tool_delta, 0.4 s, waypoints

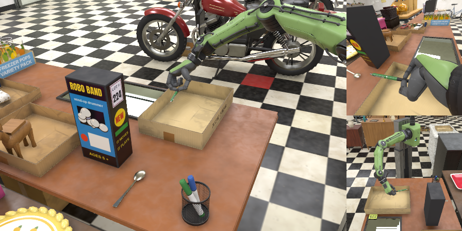R 1 585 1099, -8 80 -60, -95 13 30, 0, tips 18 35 106, 19 54 108, 7 44 67, -10 42 59. Camera 737, -1 54 84, 100 2 0

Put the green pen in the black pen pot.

R589510555470495459500t500502499i500498499m500500500r500499500
